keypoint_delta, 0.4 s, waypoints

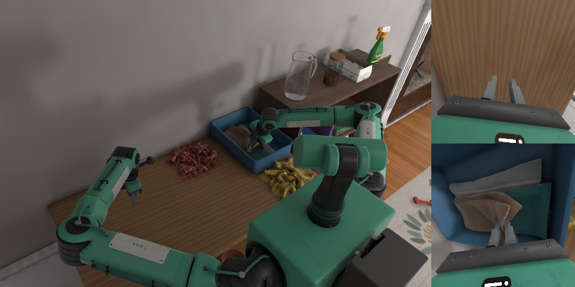R 213 1074 1221, -23 93 28, 56 36 -74, 8. L -269 1037 856, 0 100 0, 47 0 -88, 28. Base. Camera 1158, 3 66 75, 100 -4 0

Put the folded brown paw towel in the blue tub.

R506522491513509484509502489 L500500500500500500500500500 B500500500
